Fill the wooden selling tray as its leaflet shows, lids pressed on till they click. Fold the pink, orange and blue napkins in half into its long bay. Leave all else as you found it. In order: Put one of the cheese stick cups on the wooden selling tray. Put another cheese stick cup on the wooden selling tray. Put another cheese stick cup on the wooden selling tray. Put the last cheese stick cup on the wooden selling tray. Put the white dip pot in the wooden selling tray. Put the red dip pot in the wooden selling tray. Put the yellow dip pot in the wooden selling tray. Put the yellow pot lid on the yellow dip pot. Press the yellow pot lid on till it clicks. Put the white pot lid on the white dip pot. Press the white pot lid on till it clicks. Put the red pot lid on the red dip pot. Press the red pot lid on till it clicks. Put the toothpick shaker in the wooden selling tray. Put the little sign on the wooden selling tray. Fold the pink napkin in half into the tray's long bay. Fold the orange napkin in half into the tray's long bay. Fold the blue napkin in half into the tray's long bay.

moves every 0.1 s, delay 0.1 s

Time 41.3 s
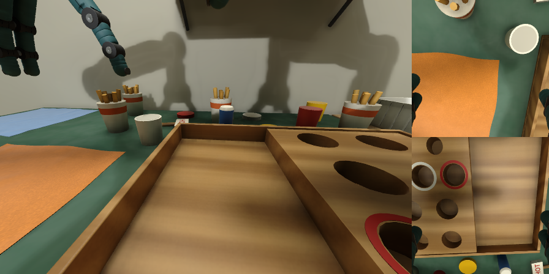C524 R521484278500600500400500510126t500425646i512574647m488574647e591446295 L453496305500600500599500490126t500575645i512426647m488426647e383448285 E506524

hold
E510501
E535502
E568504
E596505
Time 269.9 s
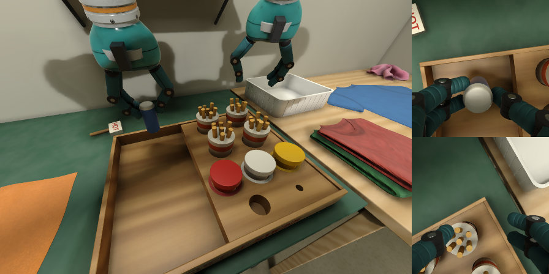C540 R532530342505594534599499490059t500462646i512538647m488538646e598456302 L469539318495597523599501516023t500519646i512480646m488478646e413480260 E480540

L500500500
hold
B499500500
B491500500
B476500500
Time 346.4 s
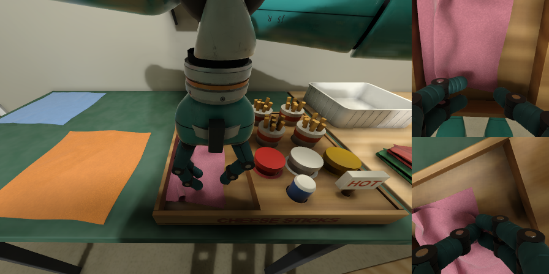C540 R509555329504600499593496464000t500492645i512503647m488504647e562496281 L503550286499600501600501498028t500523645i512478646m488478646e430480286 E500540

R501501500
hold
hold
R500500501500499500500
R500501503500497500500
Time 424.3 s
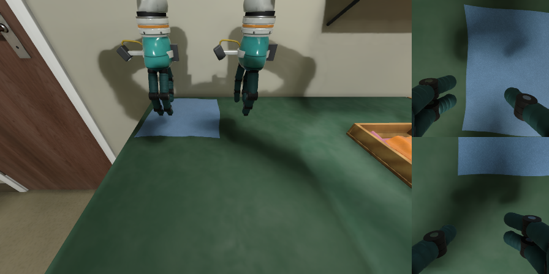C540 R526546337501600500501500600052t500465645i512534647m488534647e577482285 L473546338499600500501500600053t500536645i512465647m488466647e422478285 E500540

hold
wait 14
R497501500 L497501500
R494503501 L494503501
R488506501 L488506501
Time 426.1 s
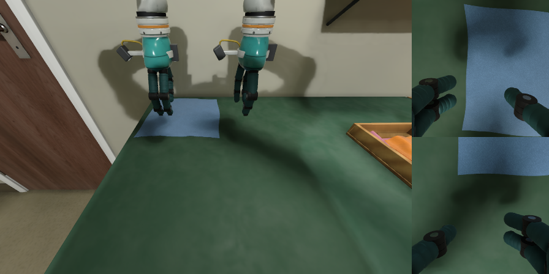C540 R525546337501600500501500600052t500465645i512534647m488534647e577482285 L472546338499600500501500600053t500536645i512465647m488466647e421478285 E500540

R483508501i500501500m500501500 L483508502
R480510501 L479510502
R478511502 L477511502
R477511502 L476511502
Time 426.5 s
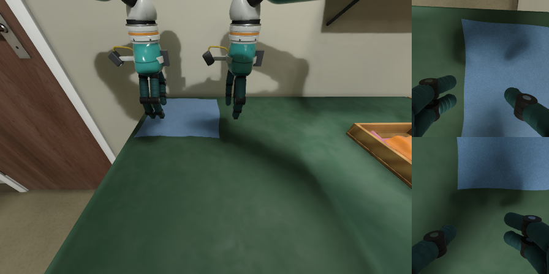C540 R517550338501600499501501600052t500465645i512534647m488534647e568484286 L464550338499600500501500600053t500536645i512465647m488466647e416480283 E500540

R478510501t500499500 L476511502t500501500i500500499m500499500
R479510501 L478510502
R481509502 L481509502i500499500
R486507501 L486507502
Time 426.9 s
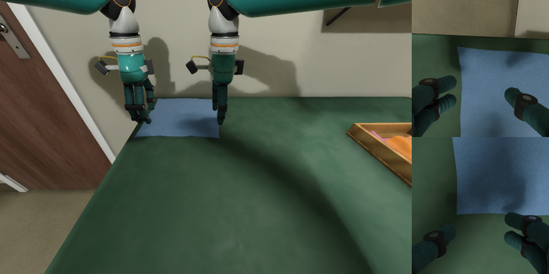C540 R509554338501600499501501600053t500464645i512535647m488534647e560486286 L455554339499600500501500600053t500536645i512466646m488465647e411481281 E500540

R492504500 L491504501
R497502500
hold
hold
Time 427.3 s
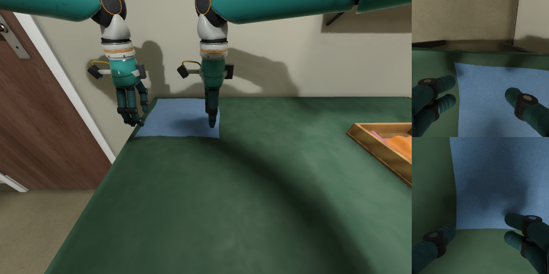C540 R505556339501600499501501600053t500464645i512535647m488534647e555486286 L451556339499600500501500600054t500536645i512465647m488465647e409482280 E500540

hold
hold
hold
R501500500
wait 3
R499503500 L500503501
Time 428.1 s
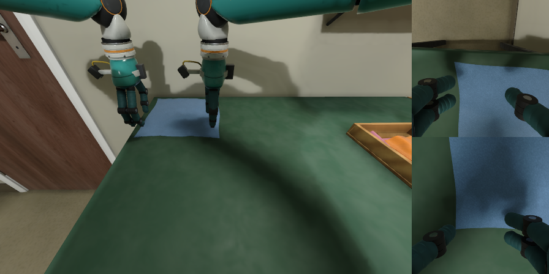C540 R505556339501600499501501600053t500464645i512535647m488534647e555486286 L451556339498600500501500600054t500536645i512465647m488465647e409482280 E500540

R499506501501500500500 L500506502
R500511501 L500511503
R500514502501500500500 L499514503
R500516501501500500500 L500516502499500500500
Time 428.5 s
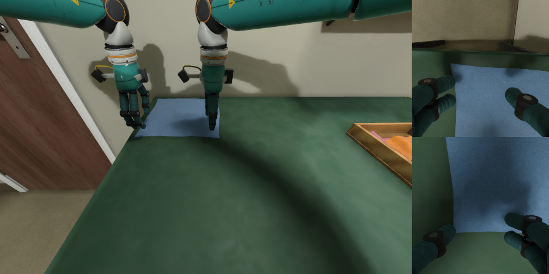C540 R505559339501600500501500600053t500464645i512535647m488534647e555487285 L451560340498600500501500600054t500536645i512465647m488465647e411483281 E500540

R499515500 L500515501
R500512500 L500512500
R500508500 L500508500
R500504500 L500504500
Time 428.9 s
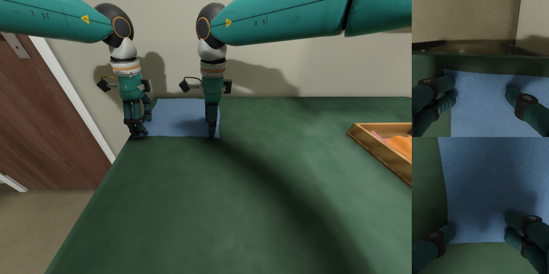C540 R505565339501600501501499600053t500464645i512535647m488534647e553491284 L451566341498600499501501600054t500536645i512465647m488465647e413487281 E500540

hold
Li500501500
hold
Rt500503501i500497500m500498500 Lt500497500i500504500m500503500
Rt500506499i500495499m500494499 Lt500493499i500505499m500505499
R500502500501500500500t500513498i500490498m500489498 Lt500486497i500510498m500510498
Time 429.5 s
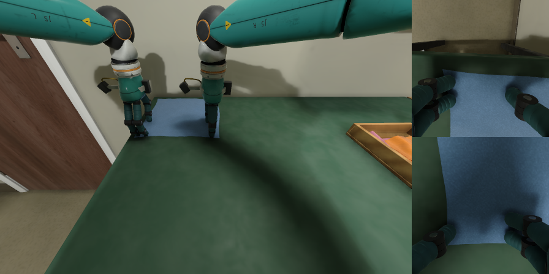C540 R505566339501600501501499600052t500465645i512534647m488534647e552491284 L451566341498600499501501600053t500535645i512465647m488465647e414487281 E500540

R500502501t500518496i500487497m500486497 Lt500482495i500515497m500515497
Rt500515497i500491498m500491498 Lt500487497i500513498m500512498
Rt500494502i500506502m500507502 Lt500494500m500507500
Rt500486503m500510502 Lt500500502i500503501
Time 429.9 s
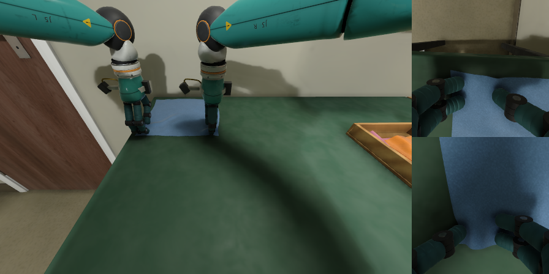C540 R505566339501600501501499600026t500479643i512523644m488522644e553491284 L451566341498600499501501600025t500519642i512477644m488478644e414487281 E500540

Rt500483503i500509502 Lt500503502m500500501
Rt500486502m500505500 Lt500503502m500500501
Rt500488502m500502500 Li500500501m500499501
R500500500
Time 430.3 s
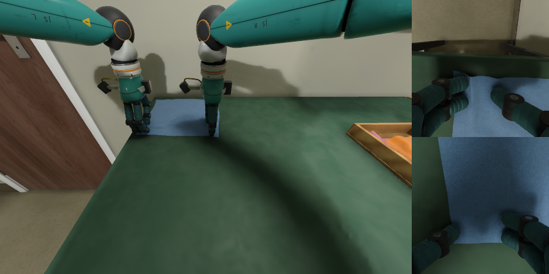C540 R505565340501600502501498600047t500467645i512532647m488532646e553491284 L451566341498600499501501600024t500521644i512479645m488480645e413487281 E500540

Lt500500501m500500501
hold
Rt500497500 Li500501500m500501500
Rt500498500 Lt500499500
Rt500503500i500499500m500499500 Lm500501500
R500502499t500501499 L500501500t500501500
R500503499t500505499i500496500m500496500 L500502500t500502501i500499501m500499501
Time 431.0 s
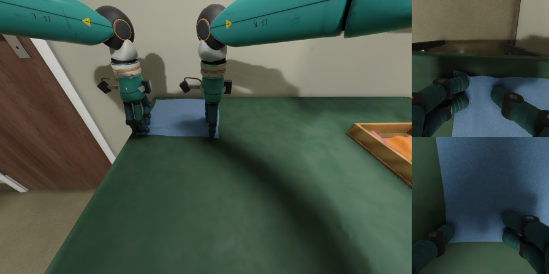C540 R505565340501600502501498600051t500463646i512532647m488532646e553490284 L451566341498600499501501600023t500520645i512480646m488480646e413487281 E500540

R500503499t500505499 Lt500503501
Rt500505500 Lm500498501
Rt500505500 Li500498501
Lt500503501
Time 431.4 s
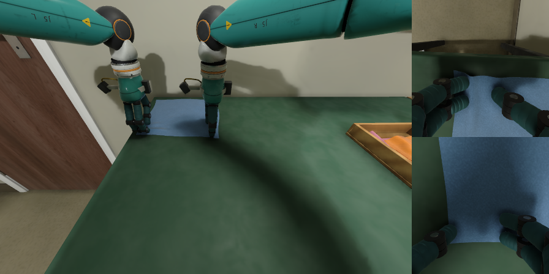C540 R505566339501600501501499600046t500466645i512529647m488529646e553491285 L451566341498600499501501600024t500521645i512480646m488480646e413487281 E500540

Rt500501500 Lm500497501
Rt500507499i500494499m500495499 Li500497501
Rt500503500i500498500m500498500 Lt500504501
Rt500510498i500493498m500494499 Lm500496501
Rt500503500i500498500m500499500
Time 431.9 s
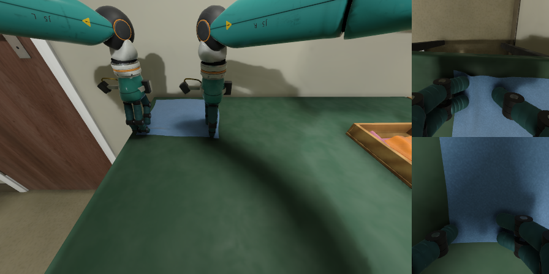C540 R505566339501600501501499600041t500467645i512525646m488525646e553491285 L451566341498600499501501600025t500522645i512480646m488480646e413487281 E500540

Rt500509499i500495499m500495499 Lt500504501
Rt500501501i500501501m500501501 Li500496501
Rt500508499i500496500m500496500 Lm500496501
Rt500503500i500499501m500500501
Rt500508498i500495499m500495499 Lt500499500i500499500m500499500
Rt500501500i500500501m500500501 Lt500492498i500506499m500506499
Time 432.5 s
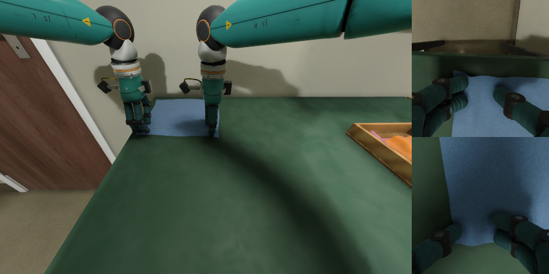C540 R505566339501600501501499600033t500471645i512521646m488522646e553491285 L451566341498600499501501600027t500523646i512479647m488479647e413487281 E500540

Rt500508499i500495499m500495499 Lt500486495i500511497m500511497
Rt500500501i500501500m500501500 Lt500483494i500514496m500514496
Rt500507499i500495499m500495499
Rt500513496i500491497m500491497 Lt500508503i500494502m500494502
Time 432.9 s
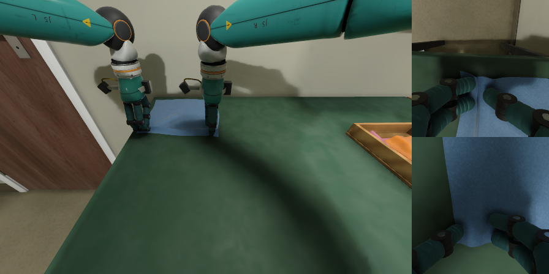C540 R505566339501600501501499600029t500473645i512518646m488519646e553491285 L451566341498600499501501600003t500509641i512489644m488489644e413487281 E500540

Rt500516495i500490497m500489497 Lt500511505i500493503m500493503
Rt500501501i500504501m500502501 Lt500511505i500493503m500493503
Rt500497502i500503502m500503502 Li500495503m500496503
Rt500501501i500499501m500499501 Lt500504502m500497502
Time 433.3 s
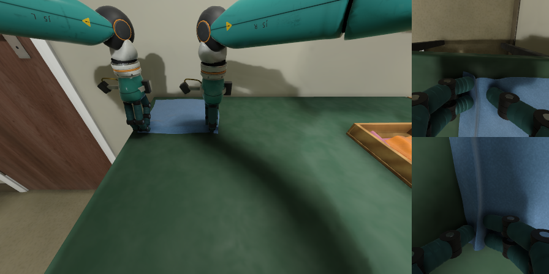C540 R505566339501600502501498600013t500483643i512513645m488513645e553491284 L451566341498600499501501600014t500516644i512485646m488485646e413487281 E500540

Rt500506499i500493499m500494499 Lt500504502m500497502
Rt500505499i500494499m500495499 Lt500501501i500497501
Rt500501500i500498500m500498500 Lm500497501
Rt500499501
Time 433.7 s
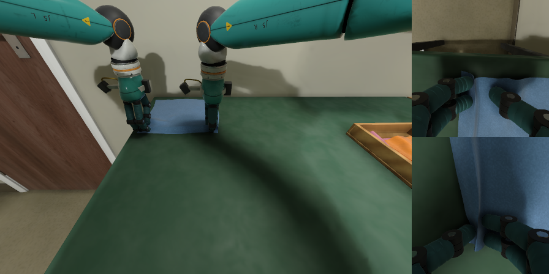C540 R505566339501600502501498600006t500486643i512509645m488510645e553491284 L451566341499600499501501600017t500518646i512484647m488484647e413487281 E500540

Rt500498502i500501501m500501501 Lm500496501
Rt500498501 Lt500498500i500500501m500500501
Rt500502500i500497500m500498500 Lt500495498i500503499m500503499
Rt500507498i500493498m500494498 Lt500491497i500507498m500507498
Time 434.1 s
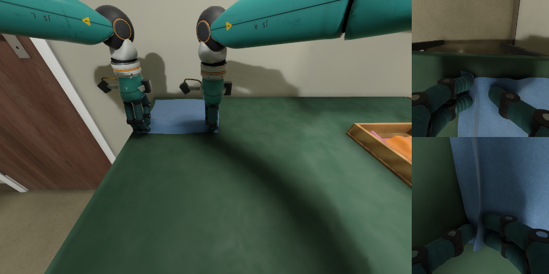C540 R505566339501600502501498600008t500485644i512510646m488511645e553491284 L451566341499600499501501600016t500517646i512484647m488484647e413487281 E500540

Rt500506498i500494498 Lt500488496i500509497m500509497
Rt500503499i500496499m500496499 Lt500493497i500507498m500507498
Rt500504499i500496499m500496499 Lt500493497i500507497m500508497
Rt500509496i500492497m500492497 Lt500490496i500509497m500510497
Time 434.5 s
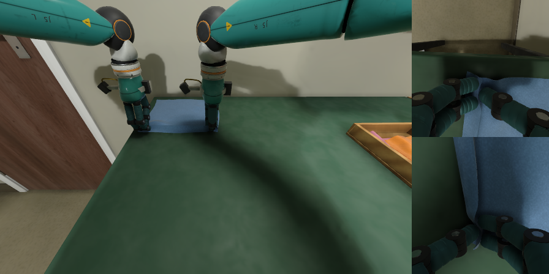C540 R505566339501600502501498600000t500490643i512505644m488507644e553491284 L451566340498600499501501600000t500507642i512490645m488491645e413487281 E500540

Rt500510496i500491497m500491497 Lt500490496i500509497m500509497
R500501500t500511495i500491496 Lm500508497
Lt500490495i500508497m500509496
Ri500491496m500491496
hold
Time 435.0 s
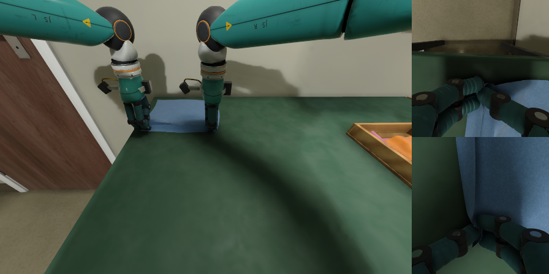C540 R505566339501600502501498600000t500491643i512504644m488505644e553491284 L451566341499600499501501600000t500506642i512494644m488493645e413487281 E500540

hold
R500498500 L500498500
R500494500 L500494500
R500487500 L500487501m500510496
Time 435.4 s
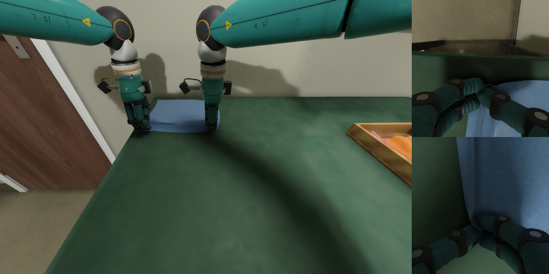C540 R505565339501600502501498600000t500491643i512504644m488505644e553491284 L451566340498600499502501600000t500506642i512495644m488493645e413487281 E500540

R500481500t500511495 L500481500
R501477498500501500500 L500476500500501500500
R501474496500502500500 L500474500500502500500
R502472495500503500500 L501473499500502500500
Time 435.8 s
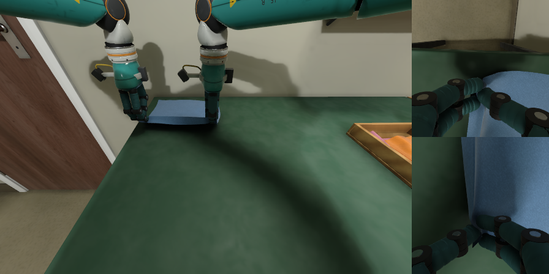C540 R505557339501600502502498600000t500491643i512504645m488505644e556487286 L451557341499600499502501600000t500506642i512495644m488493645e411483281 E500540

R502473493 L502473498500502500500
R503473492499502500500 L503473497499503500500
R503473491499503500500 L503473497499503500500
R503474490500505500500 L503474498500505500500
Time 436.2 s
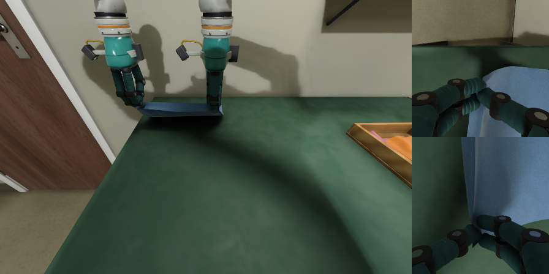C540 R506543336501600502506498600000t500491643i512504645m488505644e563480287 L452543340499600499507501600000t500506642i512495644m488493645e409475281 E500540

R502475488500507500500 L503475499500507500500
R501475485499509500500 L503475501500508500500
R501475483499510500500 L504474501500510500500
R501475482500511500500 L505475501500511500500
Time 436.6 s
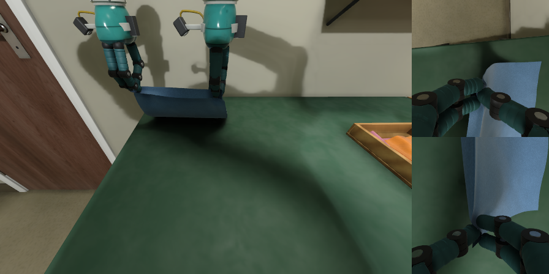C540 R507533331501600502517498599000t500491643i512504645m488505644e567477288 L454534340499600500517501599000t500506642i512495644m488493645e409471282 E500540

R500475482500511500500e509494499 L505475501499512500500
R500477482499511500500 L505477502499511500500
R500479482499511500500 L506479502500511500500
R499481482500511500500 L506482501500511501500
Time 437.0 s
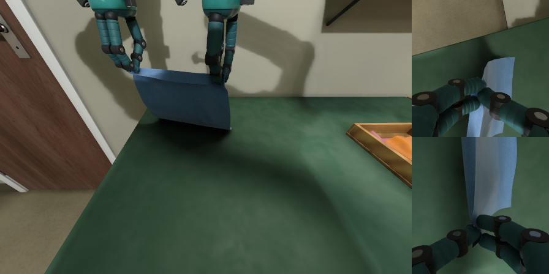C540 R507521322501600502535497594000t500491643i512504645m488505644e571473287 L456522341499600499535501594000t500506642i512495644m488493645e411465283 E500540

R498484482500512500500e504488500 L507483501500511500500
R498486484499512500500e504484501 L507486501500511500500
R497488484499511500500e503487501 L507488502500512500500
R497489484499511500500e502492500 L508489502500512500500
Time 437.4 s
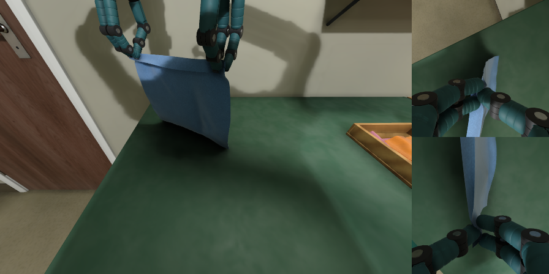C540 R506516316501600502549497587000t500491643i512504645m488505644e573468287 L459516341498600499549502587000t500506642i512495644m488493645e413462284 E500540

R497488485500511500500e502488499 L508488502500511500500
R497489485500511500500e501483499 L508489501500511500500
R496491485499511500500e500487500 L508491501500511500500
R496491486499511500500 L509491502500511500500
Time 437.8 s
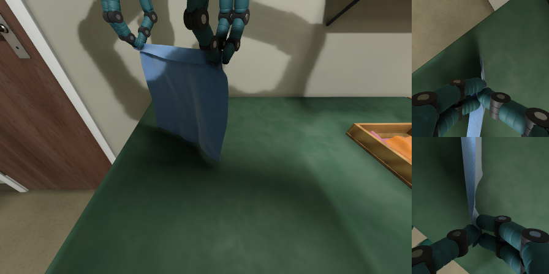C540 R504510308502600502565497576000t500491643i512504645m488505644e574462287 L463511342498600499564502576000t500506642i512496644m488493645e417459285 E500540

R496492487500511500500 L509491502500511500500
R495492487500511500500 L509492501500511500500
R495492487500512500500 L510493500500511500500
R494493487500512500500 L510493500500512500500
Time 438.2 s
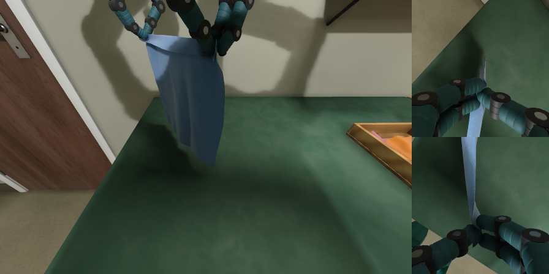C540 R502507303502600502575497566000t500491643i512504645m488505644e573460287 L467508342498600499575502566000t500506642i512496644m488493645e420458286 E500540

R494494488500511500500e496489500 L510493500500512500500
R494494488499511500500e497483499 L511494500500511500500
R494494488499511500500e496486499 L511495499500511500500
R493495489500511500500 L510495499500511500500
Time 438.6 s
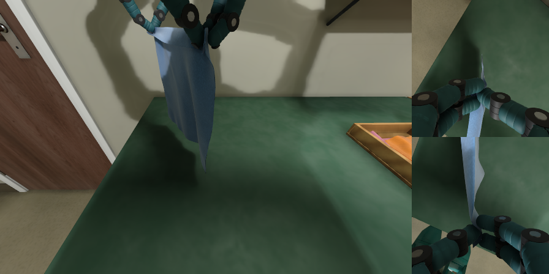C540 R499504298503600501586497550000t500491643i512504645m488505644e571454287 L472505342498600499586502550000t500505642i512496644m488493645e425456287 E500540

R493496490500511500500 L511495499500511500500
R493496490500511500500 L511496499500511500500
R493495490500511500500 L511496498500511500500
R492495491500511500500 L511496498500511500500
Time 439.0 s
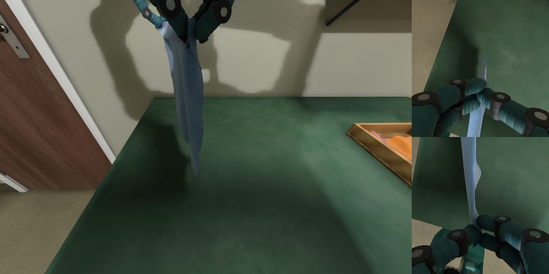C540 R496502293503600501594497535000t500491643i512504645m488505644e568452287 L477503342498600499594502535000t500505642i512496644m488493645e429455287 E500540

R492496491500511500500 L512495497501511500500
R492497491500511500500 L512496497501512500500
R492497492500511500500 L512497497500512500500
R492497493500511501500 L511498497499511500500
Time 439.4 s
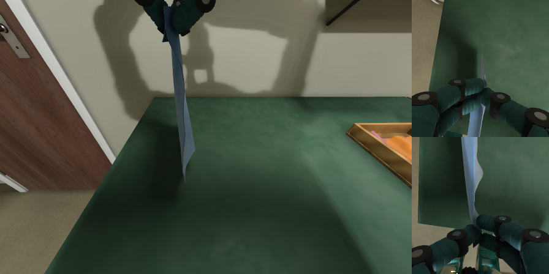C540 R493500290503600501598497519000t500491643i512504645m488505644e565450288 L482501340497600500598502518000t500505642i512496644m488493645e432454287 E500540

R492497494500511501500 L511498496500511500500
R492498494500510500500 L510498496500510500500t500490495
R493499495500509500500 L509498497500509500500
R496499497500506500500 L507499498500506500500
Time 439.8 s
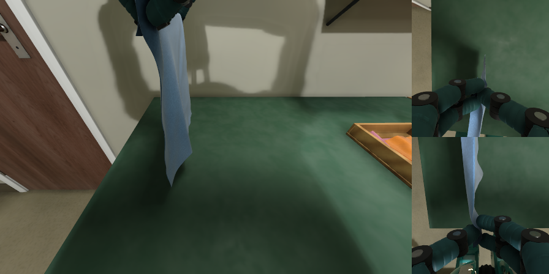C540 R489499287502600501600498505000t500491643i512504645m488505644e562449287 L486500339497600500600503505000t500505642i512496644m488493645e434453288 E500540

R498499498500504500500 L504499499500503500500
L502500499
hold
hold
